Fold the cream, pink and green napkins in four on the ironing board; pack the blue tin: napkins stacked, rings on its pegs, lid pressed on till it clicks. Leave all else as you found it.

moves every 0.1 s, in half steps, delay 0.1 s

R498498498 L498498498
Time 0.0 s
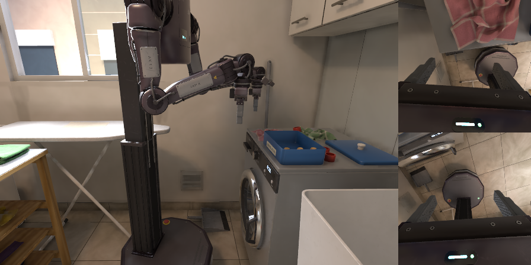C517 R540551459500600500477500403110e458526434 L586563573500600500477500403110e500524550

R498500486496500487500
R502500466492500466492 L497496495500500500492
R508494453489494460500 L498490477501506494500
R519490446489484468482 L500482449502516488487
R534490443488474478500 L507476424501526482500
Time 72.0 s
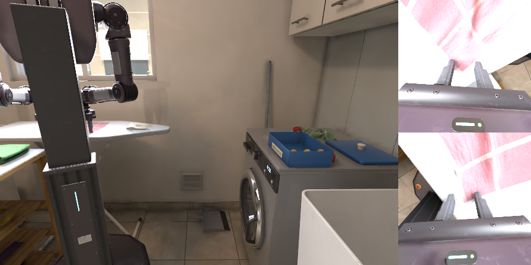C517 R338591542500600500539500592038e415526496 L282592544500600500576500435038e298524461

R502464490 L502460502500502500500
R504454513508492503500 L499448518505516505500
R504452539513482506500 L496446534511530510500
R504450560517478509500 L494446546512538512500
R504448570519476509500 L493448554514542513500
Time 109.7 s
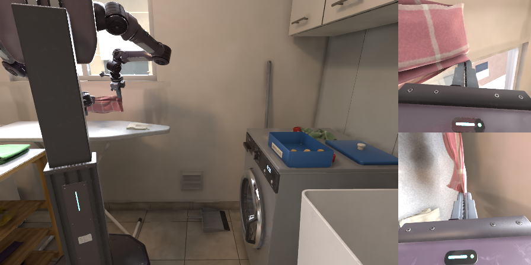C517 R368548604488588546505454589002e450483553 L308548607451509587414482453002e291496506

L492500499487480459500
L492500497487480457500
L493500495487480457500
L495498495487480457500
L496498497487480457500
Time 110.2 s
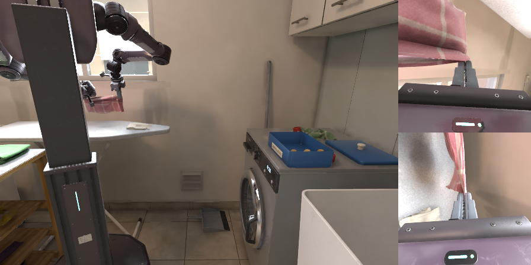C517 R369548604489588546505454589002e450483553 L308548607447539575421509439002e285499501

L498500498487480459500
L499502496487482459500
L499500496487482457500
L499498496487482457500
L499498496487482457500
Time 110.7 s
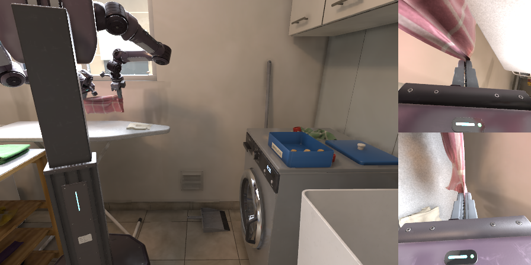C517 R369548604490588546505454589002e450483553 L307548607456567560441529425002e290507495

L501498496489482458500
L501498496488484462500
L501498496494490477500
hold
hold
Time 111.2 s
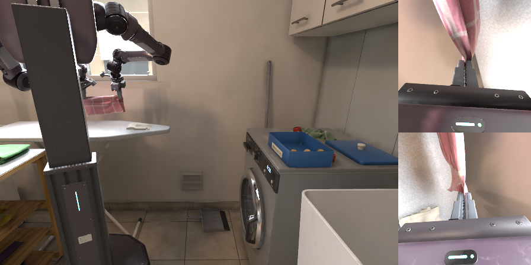C517 R369548604490588546505454589002e450483553 L307548607475584547464537414002e301511493

L499498496500500500500
hold
hold
hold
hold
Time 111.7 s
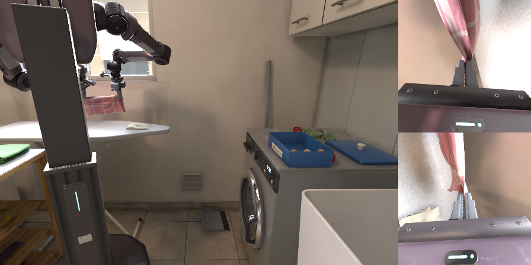C517 R369548604490588546505454589002e450483553 L307548607475585547464537414002e301511493

hold
hold
R497522471499502494500 L497522471496498499500
R495546446498504488500 L495546446494496497500
R495552436504506487500 L495554436500494486500
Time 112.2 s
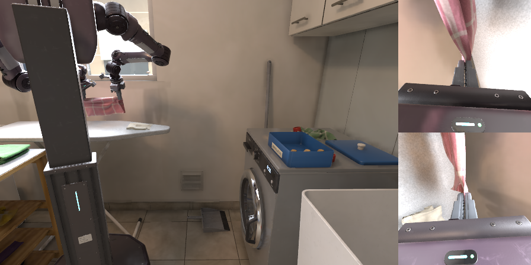C517 R369552600493589546505455589002e449484553 L307552603475586545465536413002e300512492

R494546438510504489500 L494546438511494473500
R496544439513504492500 L496544440516494466500
R498544441515504492500 L497544443518494465500
R495548442513502496500 L495548444516490468500e571524419
R495552446511500498500 L493552446512488476500e562514433
